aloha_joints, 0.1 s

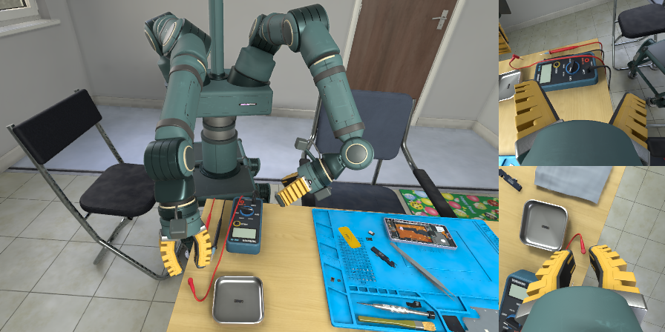R joints -18 86 -55 45 53 43 147, 807 -130 823, 40 8 -91, 22 -98 1, 24. L joints -6 74 -34 66 65 80 14, 641 95 831, -14 -80 -59, -85 40 -33, 87. Torso joints 94. Camera 1156 -97 1272, -81 17 -56, 18 98 4
[-0.109, 1.286, -0.587, 1.147, 1.133, 1.393, 0.249, 1.00, -0.308, 1.496, -0.959, 0.778, 0.931, 0.746, 2.567, 0.27, 0.094]

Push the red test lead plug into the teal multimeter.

[-0.060, 1.286, -0.554, 1.163, 1.198, 1.396, 0.314, 0.99, -0.292, 1.522, -0.969, 0.735, 0.922, 0.759, 2.600, 0.25, 0.095]
